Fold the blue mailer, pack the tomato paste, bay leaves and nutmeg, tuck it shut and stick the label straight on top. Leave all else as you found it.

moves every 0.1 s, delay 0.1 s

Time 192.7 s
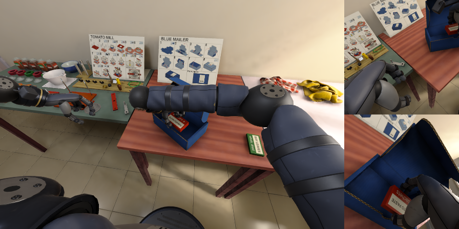C547 R507608341520598494571489570050t514513624i524578625m507579625r490542558l478540553e553549299 L415597333528595487458500409035t515478624i523429625m506428625r490460566l479461559e373523247

R509536513495499507500e512532500
R505534505496499505500e509526498
R504526502e503521498
R501517500
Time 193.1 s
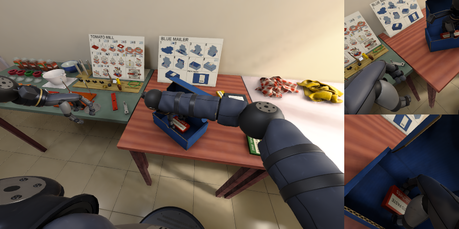C547 R510622347513598487571500570050t514513624i524578625m507579625r490542558l478540553e557562299 L415596333528595487458500409035t515478624i523429625m506428625r490460566l479461559e374523247

R500510499
R500506500
R501505500t501506500
R500503500
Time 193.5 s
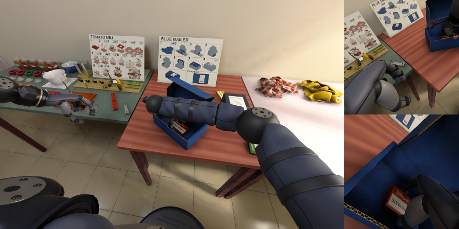C547 R510627347513598487571500571050t514513624i524578625m507579625r490542558l478540553e557566298 L415597334528595487458500409035t515478624i523429625m506428625r490460566l479461559e374523247

hold
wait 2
Rt500503500i500499500m500498500
Rt499500500i500501500m500500501
Rt500499500i500502500m500502500
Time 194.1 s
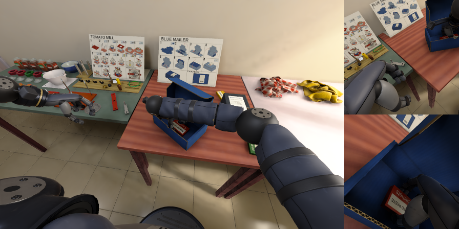C547 R510627347513598488571500571051t514513624i524578625m507579625r490542558l478540553e557566298 L415597334528595487458500409035t515478624i523429625m506428625r490460566l479461559e374523247

Rt500497500i500503500m500503500
R501501500t500496500i500504500m500504499
Ri500504500m500504500
Ri500505500
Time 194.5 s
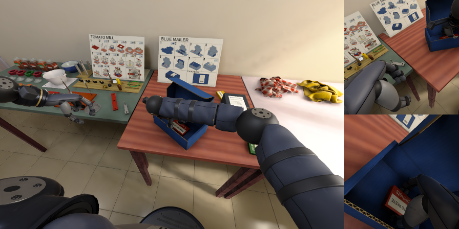C547 R510627347513598488571500571057t514509624i524581625m507582625r490542558l478540553e557567298 L416597334528595487458500409035t515478624i523429625m506428625r490460566l479461559e374523247

Rm500501500
R500496500i500504500
R500487500
R500475500501500500500t501500500i500501500m500501500r500500502l500500502
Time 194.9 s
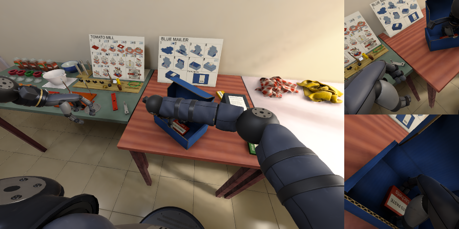C547 R510626347513598488571500571061t514508624i524585625m507584625r490542558l478540553e557566298 L415597333528595487458500409035t515478624i523429625m506428625r490460566l479461559e374523247

R499464498502500498500i500499500r500498503
R496460493504500496500t501501500r501497504
R491462485507500493500r500498504l500500502e492478501
R487470476507500493500r500500502e488473500 Le500500499
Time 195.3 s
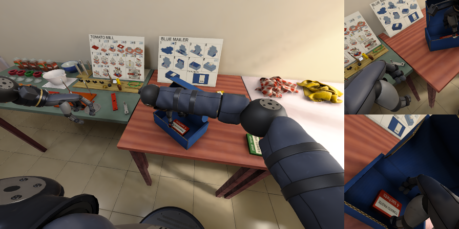C547 R508609344519598494570491570061t515509624i524585625m507585625r490539562l478540555e556557299 L415597333528595487458500409035t515478624i523429625m506428625r490460566l479461559e373523247

R485481466r500500502l500500502e489469499
R486490462r500500502e489470498
R488494464500501499500r500500502l500500502e488476497
R491496473r500501501e490483497
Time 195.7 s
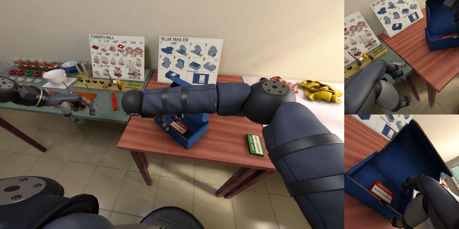C547 R503603330522598498570486570061t515509624i524585625m507585625r490539565l478540557e553547299 L415597334528595487458500409035t515478624i523429625m506428625r490460566l479461559e374523247

R495498488499500500500r500501501l501499502
R499500498
hold
hold
